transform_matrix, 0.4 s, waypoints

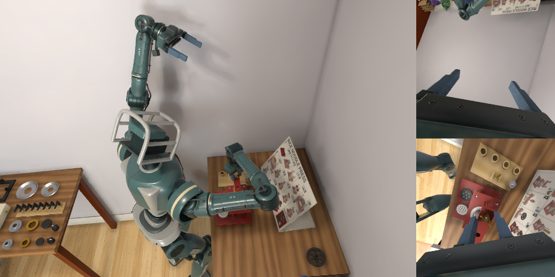R 369 -168 1006, 0 0 -100, 100 -8 0, 38. L 346 18 1670, 33 -86 -39, 91 40 -10, 110. Base. Camera -203 -772 2212, 39 55 -73, 74 -66 -10
right matrix: 0.085 0.996 0.002 0.369 0.996 -0.085 0.000 -0.168 0.000 0.002 -1.000 1.006; gripper: 0.038
left matrix: -0.239 0.913 0.331 0.346 0.319 0.396 -0.861 0.018 -0.917 -0.100 -0.386 1.670; gripper: 0.110
base: 0.000 0.000 0.000

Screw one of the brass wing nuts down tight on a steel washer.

right matrix: 0.082 0.997 0.002 0.369 0.997 -0.082 -0.001 -0.168 0.000 0.002 -1.000 1.006; gripper: 0.002
left matrix: -0.239 0.913 0.331 0.346 0.319 0.395 -0.861 0.018 -0.917 -0.100 -0.386 1.670
